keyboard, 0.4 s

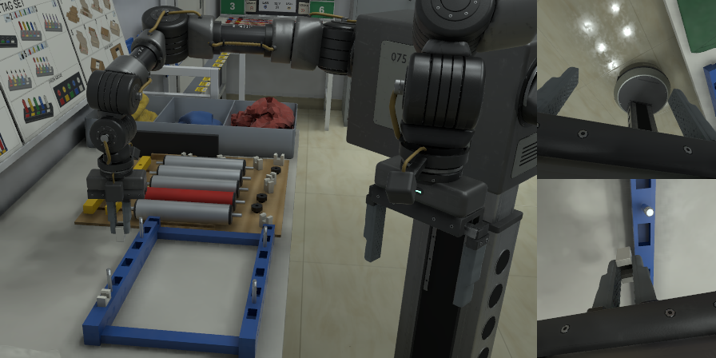R -287 592 1115, 0 100 0, 100 0 5, 15. L 179 359 591, 0 100 0, -68 0 73, 110. Base. Camera 691, 1 39 92, 100 -3 0

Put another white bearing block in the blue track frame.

R> d12 f7 s85 e7 x15
